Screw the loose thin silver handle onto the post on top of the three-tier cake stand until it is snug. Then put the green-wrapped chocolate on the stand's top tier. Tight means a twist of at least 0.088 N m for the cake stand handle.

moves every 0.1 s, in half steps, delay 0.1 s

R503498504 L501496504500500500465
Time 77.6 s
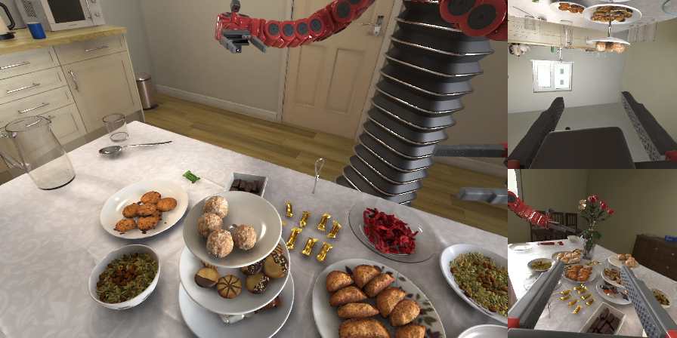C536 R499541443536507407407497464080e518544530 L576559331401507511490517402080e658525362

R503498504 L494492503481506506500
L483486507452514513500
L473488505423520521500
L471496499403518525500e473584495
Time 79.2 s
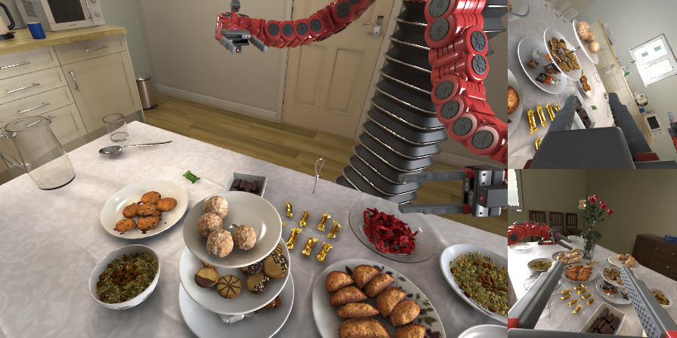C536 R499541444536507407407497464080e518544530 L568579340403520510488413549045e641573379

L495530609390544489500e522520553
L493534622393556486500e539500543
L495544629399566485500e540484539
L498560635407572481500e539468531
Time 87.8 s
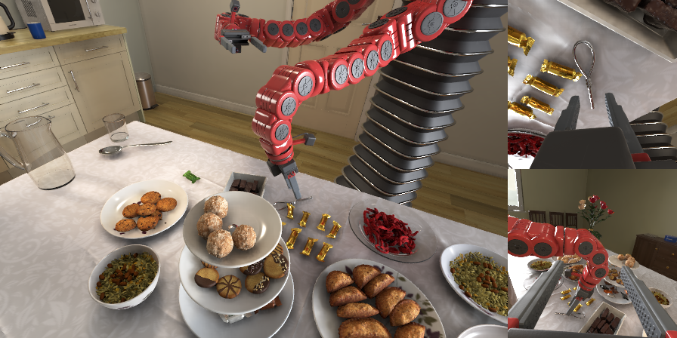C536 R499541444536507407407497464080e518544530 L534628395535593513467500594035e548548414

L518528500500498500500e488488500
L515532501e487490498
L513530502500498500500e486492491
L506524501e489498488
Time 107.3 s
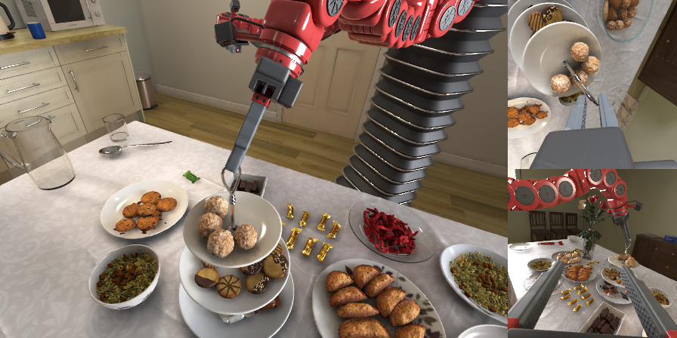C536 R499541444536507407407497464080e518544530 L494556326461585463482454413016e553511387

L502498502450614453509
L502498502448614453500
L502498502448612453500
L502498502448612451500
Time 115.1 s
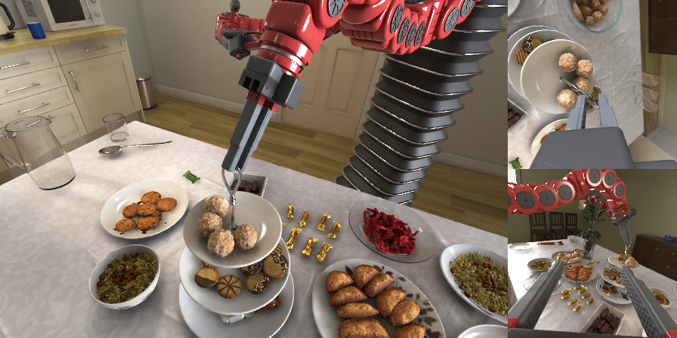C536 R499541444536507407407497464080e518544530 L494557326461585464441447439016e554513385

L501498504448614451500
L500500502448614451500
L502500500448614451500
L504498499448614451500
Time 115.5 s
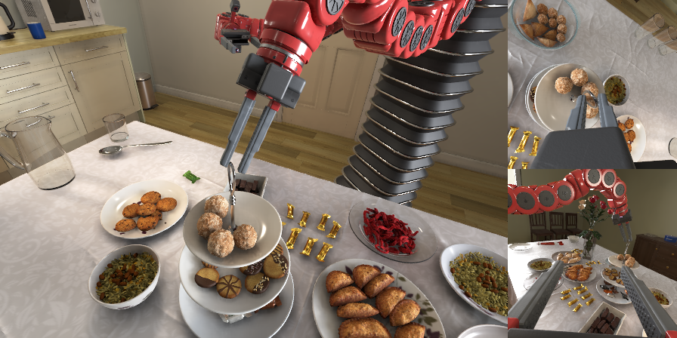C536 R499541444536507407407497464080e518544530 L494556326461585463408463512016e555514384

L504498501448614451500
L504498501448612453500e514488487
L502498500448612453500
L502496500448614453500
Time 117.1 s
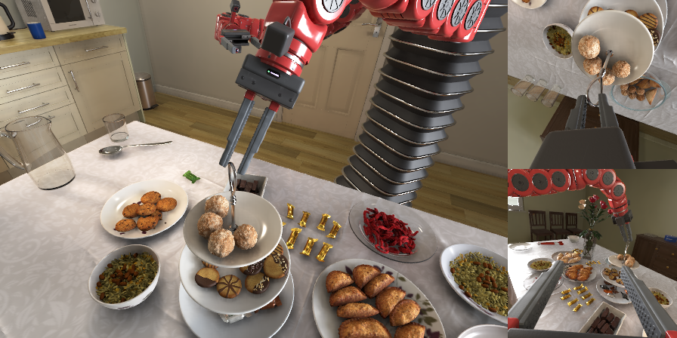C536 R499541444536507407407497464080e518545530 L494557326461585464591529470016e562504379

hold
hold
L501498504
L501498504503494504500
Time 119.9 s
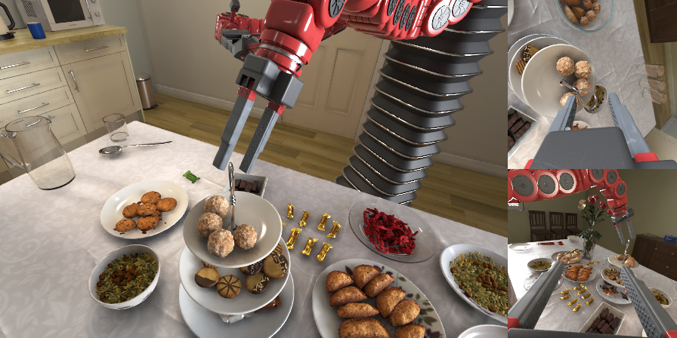C536 R499541444536507407407497464080e518545530 L494556326461585464445447435044e552506389

L504496499552386547500e497492496
L502498500552386547500e496492499
L502498502552386549500e498488500
L503496504550394545500e498490500
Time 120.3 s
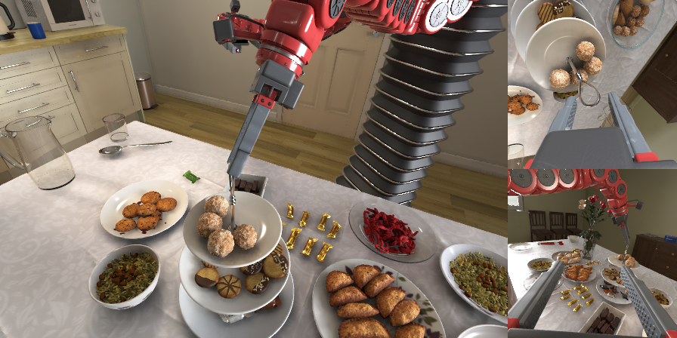C536 R499541444536507407407497464080e518545530 L494557326462585464518469407044e552504390

L503496504535426532500
hold
hold
L502498502500498500472
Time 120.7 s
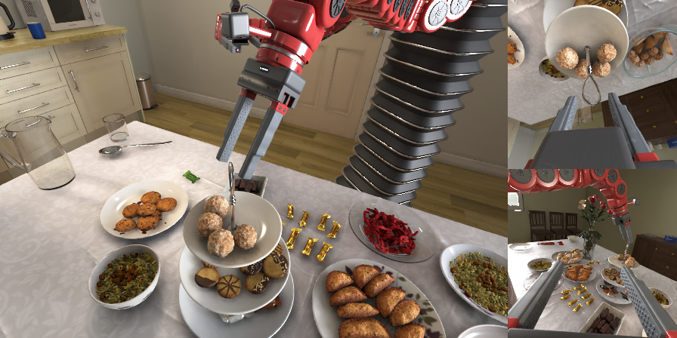C536 R499541444536507407407497464080e518545530 L494557326461585464565498424044e552502390

hold
L504498501
hold
L504500501
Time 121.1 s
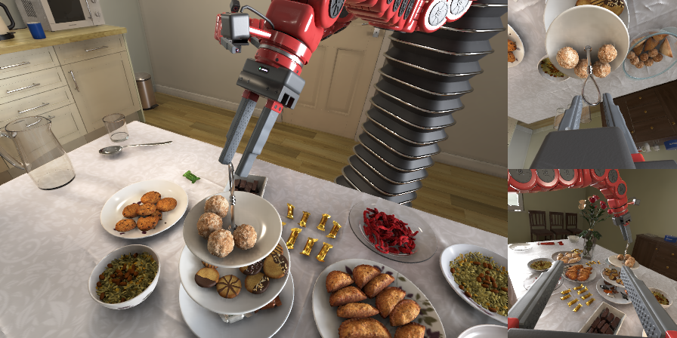C536 R499541444536507407407497464080e518545530 L494557326461585464566498425023e551502390

hold
L500504500500500500497
hold
L500504502500502500492
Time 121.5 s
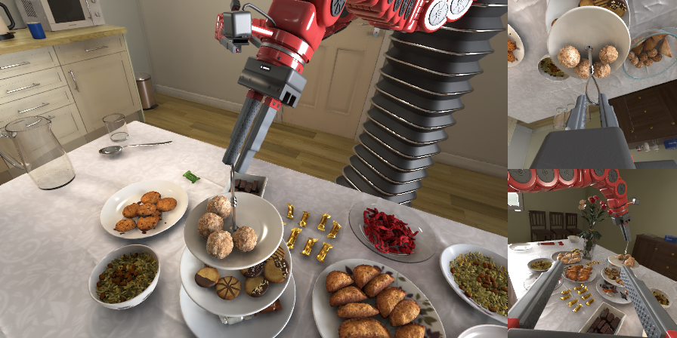C536 R499541444536507407407497464080e518544530 L495556326461585464566498425015e552502390

hold
L500506500500500500510
L502500500500500500500
hold
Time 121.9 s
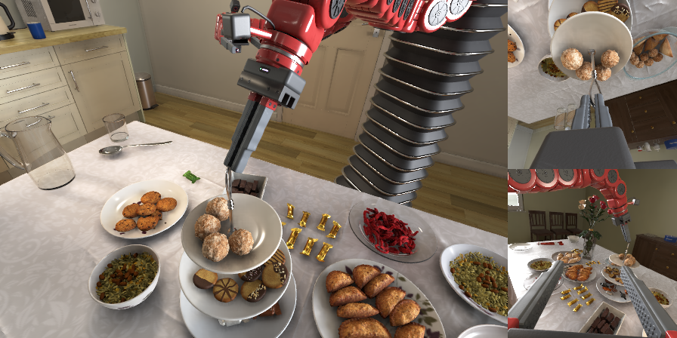C536 R499541444536507407407497464080e518545530 L494557326461585464566498425008e552502390

hold
L505496495500500500529
L508496488
hold
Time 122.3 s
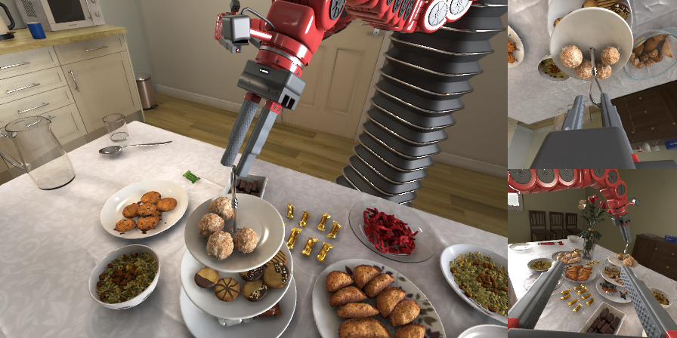C536 R499541444536507407407497464080e518545530 L494557326462585464566498425029e552502390

L507498495498506498500
L504498501483536485500
L502498502468570472500
L502498502458592461500
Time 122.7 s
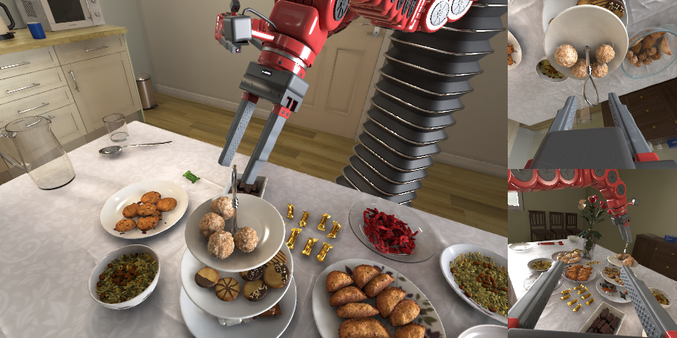C536 R499541444536507407407497464080e518545530 L495557324462585464560494421044e552502388

L502498502455600458500
L502496502453602458500
L502500502453604458500
L502498502455602458500
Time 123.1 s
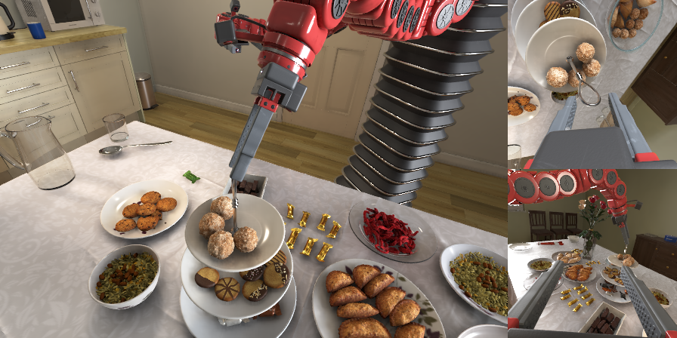C536 R499541444536507407407497464080e518545530 L495557324462585464501461408044e553509386

L502498502453602458500
L502496502453602458500
L502498502455604456500
L500496502455604456500
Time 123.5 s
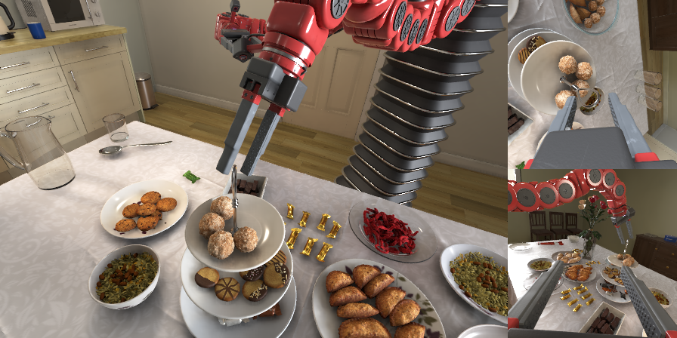C536 R499541444536507407407497464080e518545530 L495557324462585464438447442044e555513384

L502500502455598458500
L502522500458578461500
L500542498459554465500
L496556499461538467500
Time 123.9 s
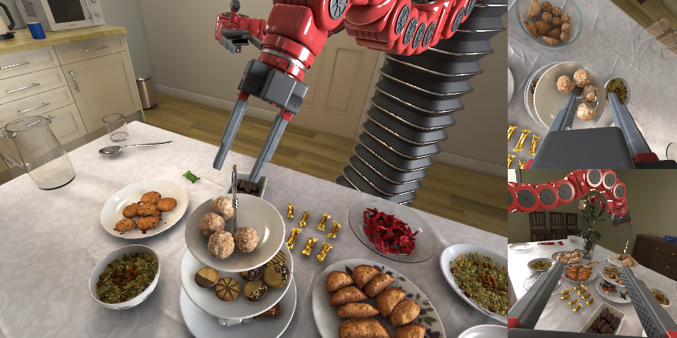C536 R499541444536507407407497464080e518545530 L495558324463585463408461504044e556514383

L498562498461532465500
L498564498461530465500
L497558496463528466500
L500538498475518476500
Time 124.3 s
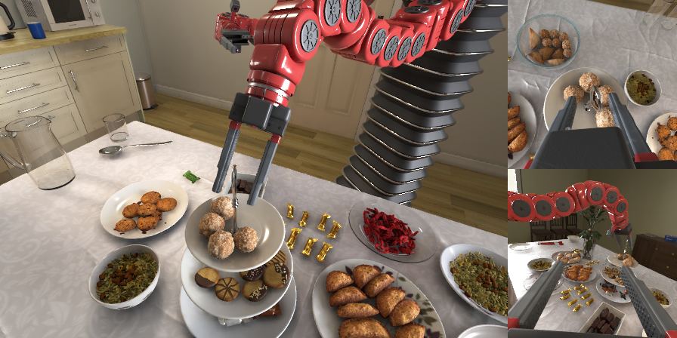C536 R499541444536507407407497464080e518545530 L494570323472582450406487532044e551524390

L502516500
hold
hold
L502498500
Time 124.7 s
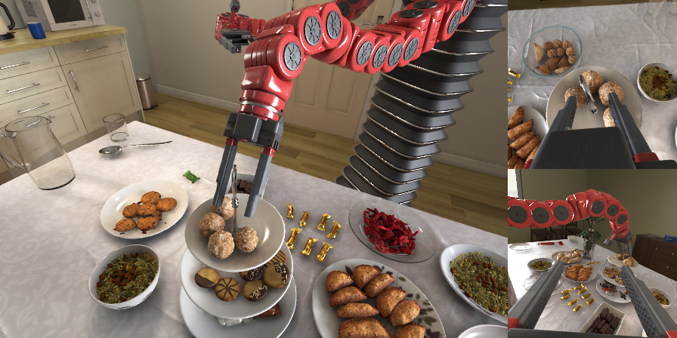C536 R499541444536507407407497464080e518545530 L494575323476579444408501540044e549528393

L502498500500500500460
L502498502500500500460
L507500503500500500460
hold
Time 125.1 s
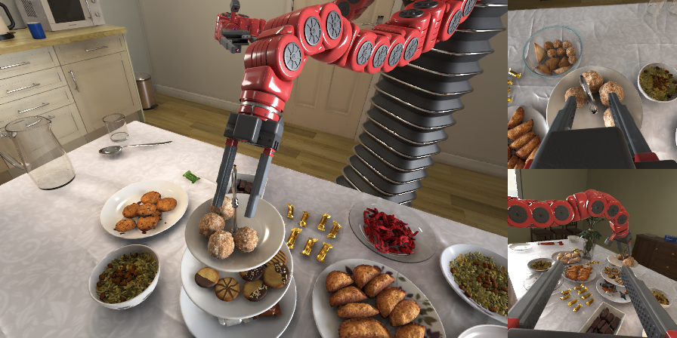C536 R499541444536507407407497464080e518545530 L494575323476579444408501540043e549528393

L504498501500502502471
L500500500500516502500
L500504498500532500500
L500504498498542500500
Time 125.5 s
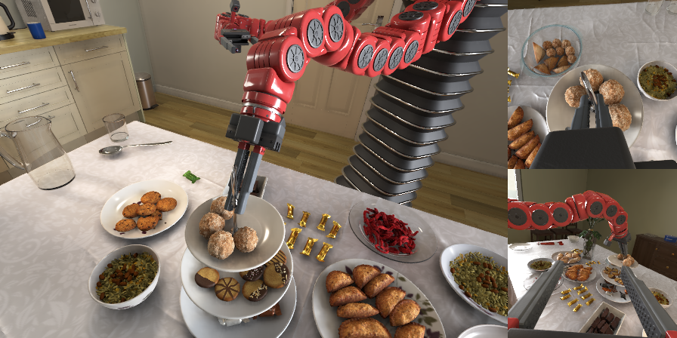C536 R499541444536507407407497464080e518545530 L495576323474579445410500543006e550530393

L500504498498544500500
L500504498500530500500
L500504498500516500500
hold
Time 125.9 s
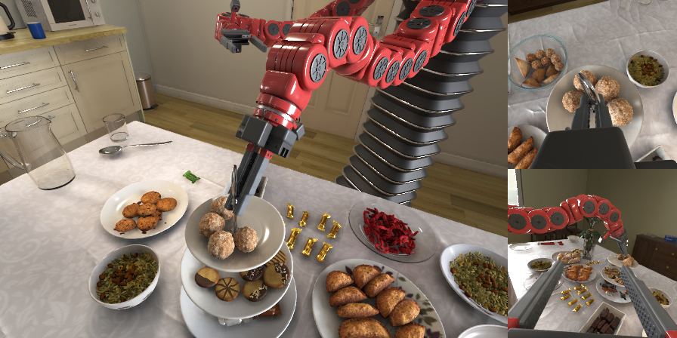C536 R499541444536507407407497464080e518545530 L494576324461579452422500563006e557534389

hold
hold
R502498500 L500504498500516500500
L498504500500532500500
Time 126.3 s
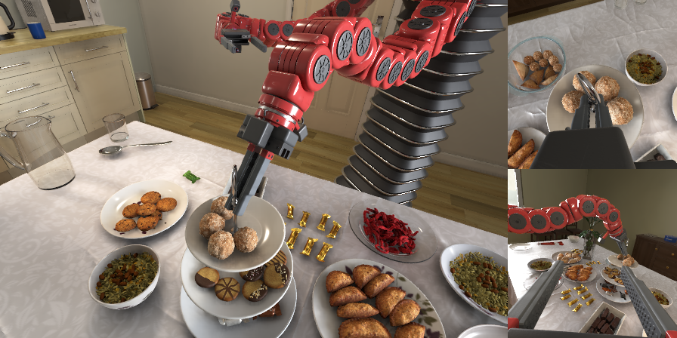C536 R499541444536507407407497464080e518544530 L494576324460579453424500565006e557534388

L498504500500544500500
L498504502500544500500
L500504502500532498500
hold
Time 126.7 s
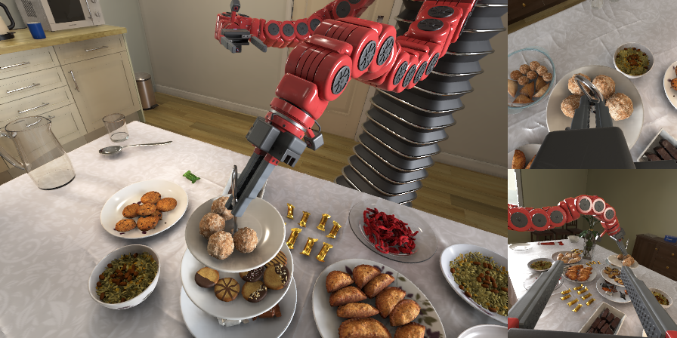C536 R499541444536507407407497464080e518544530 L494576323450578464441500581007e563534383

hold
L500504502
hold
L500504502502502500537
L502500502
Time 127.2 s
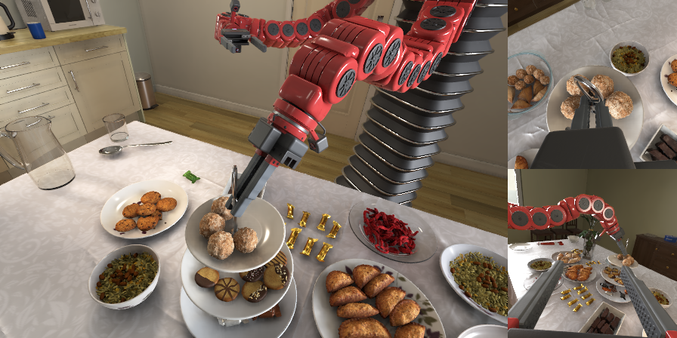C536 R499541444536507407407497464080e518544530 L494576323449579465444500583007e564533381

L503496504
L503492504500500498500
hold
hold
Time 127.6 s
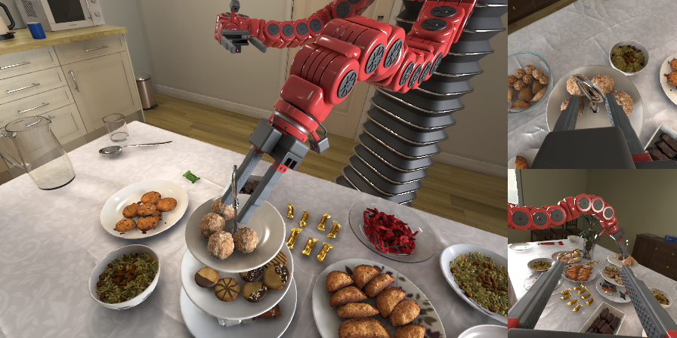C536 R499541444536507407407497464080e518544530 L494576323449579466445500583043e564533381

L500496502
hold
hold
hold
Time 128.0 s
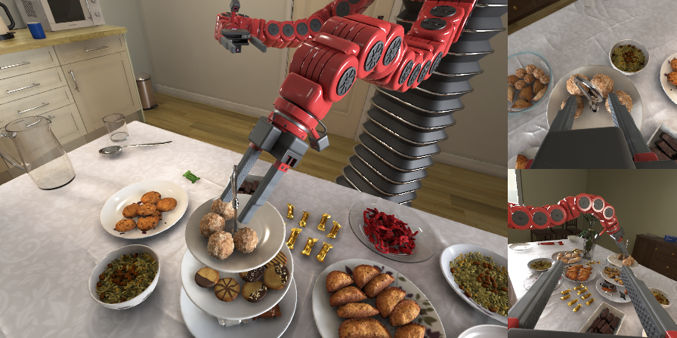C536 R499541444536507407407497464080e518544530 L494575324449579466445500583044e564533381

hold
hold
L500498502
hold
hold
L500496502
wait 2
R487498519500504500500 L520494519
R471498540500510500500 L538492539502502500504
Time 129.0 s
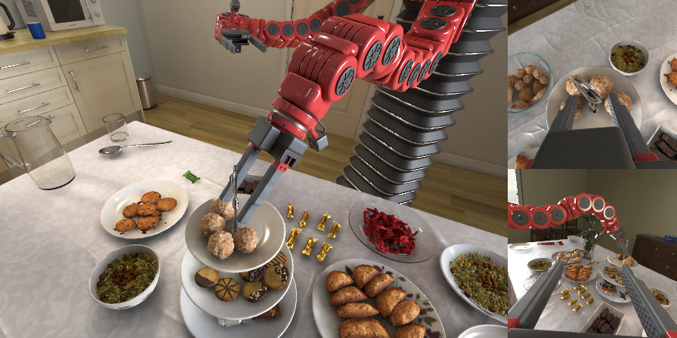C536 R499541444536507407407497464080e518544530 L494575324449579466445500583044e564532381

R451498571500518500500 L547490576508504500500
R439498593500524500500 L543492608513508502500
R434498609500528500500 L520496635515514503500e503542569
R433496615500528500500e504498583 L494504646515522501500
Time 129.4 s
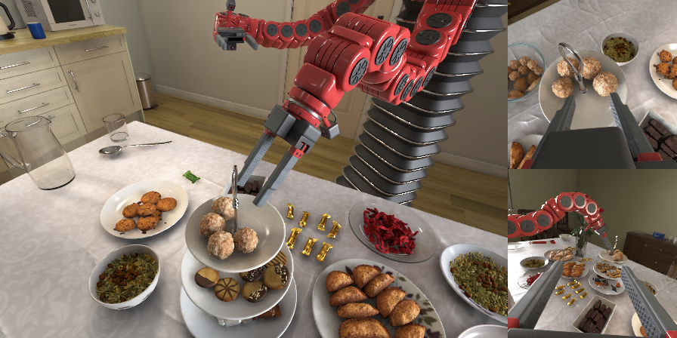C536 R491541454527507404404497473080e518546536 L501574335448580470446497584048e568541388

R439498616500528500500e508496584 L466510649512532500500
R445498615500526500500 L447512647506540499500
R456498598500522500500e511498567 L436516641500546498500
R470498575500516500500e509490557 L427516636493550497500
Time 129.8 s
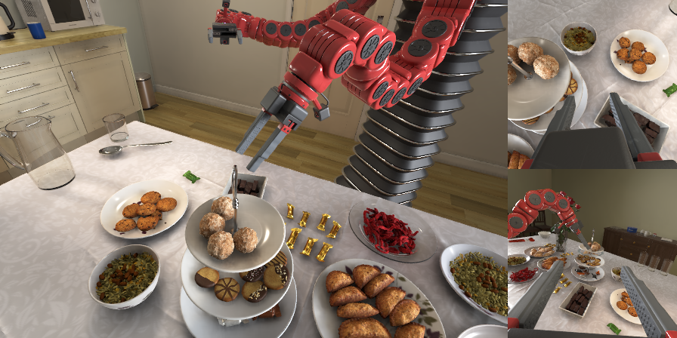C536 R479541475510507401401497490080e520547550 L496575361443581484462491592048e565546401

R484498544500510500500e507492535 L422516631489554496500
Re503494518 L419518628485556499500
L416520624484556501500
L416522622485556505500
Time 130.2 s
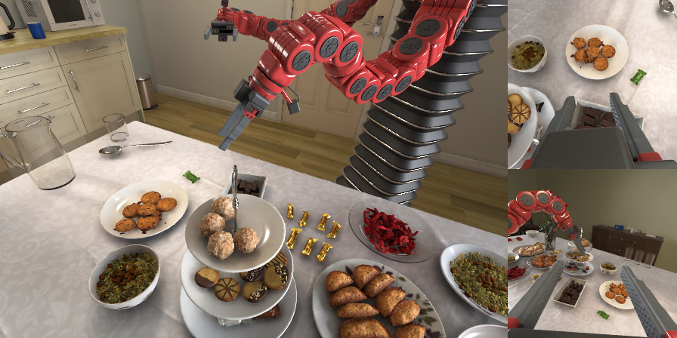C536 R474541485502507400400497498080e521546558 L482579385442582498493497600048e557546410

L413522621487552507500
L410520615492548510500
L417522606500540510500
R504498499 L428524589506532509500
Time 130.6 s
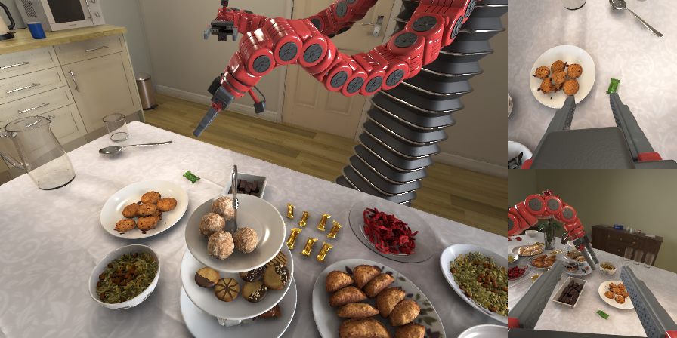C536 R474541485502507400400497498080e521546558 L465584407442580511526506596048e549544417

L444520566512520508500
L464520546513510504500
L484512521
L495502505504500501500
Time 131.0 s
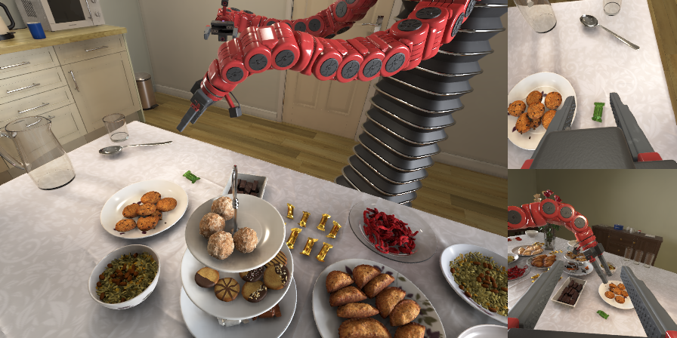C536 R474541485502507400400497498080e522546558 L453589421442578524541502591048e542538415

L500496498502500502500
hold
hold
hold
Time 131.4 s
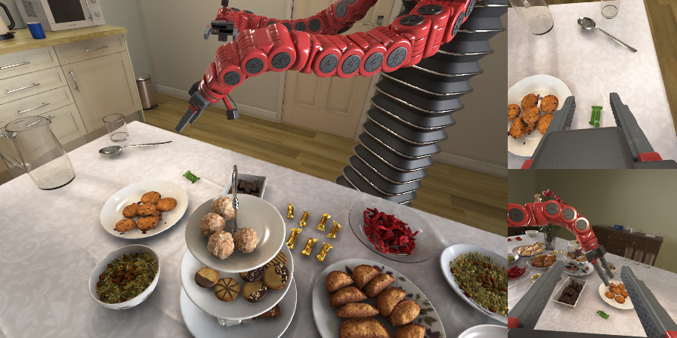C536 R474541485502507400400497498080e522546558 L452589421442577526541500591048e542536414

hold
R504496499
R506494499
hold
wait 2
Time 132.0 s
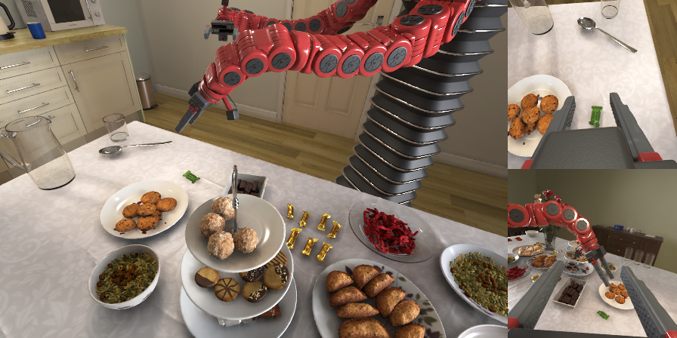C536 R475541485502507400400497498080e522546558 L452589422442577526541500591048e542537414

hold
R504504499 L504504499
R504516499e498516502 L504516499e497508496
R504532499e496532503 L504530501e497524496
R502546500e496544503 L502544502e497538496
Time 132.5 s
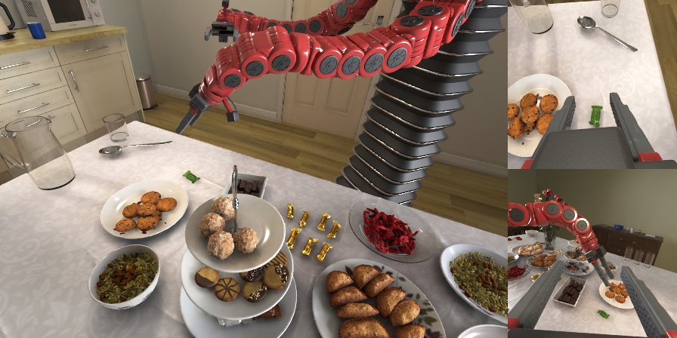C536 R475543485502507400400497498080e522547557 L452591421442577526541500591048e542537414

R502556500e498552502 L502556500e497546496
R502556500e498554502 L502558500e497548496
R504554499e498554502 L504556499e498550498
R504548499e498552502 L504548499e498548498
